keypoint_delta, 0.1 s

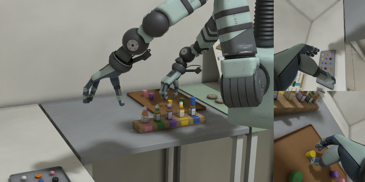R 147 595 1896, 1 100 1, -85 1 -52, 31, tips 12 17 105, 20 61 106, 6 61 105, -8 34 55. L -86 391 1210, 0 100 0, 92 0 -38, 81, tips 13 10 103, 18 -89 104, 3 -89 105, -11 -90 102. Base. Camera 1444, 0 29 96, 100 0 0

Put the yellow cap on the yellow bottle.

R500514500496501498504500502t500500500i500500500m500500500r500500500 L500500500500500500500500500 B500500500
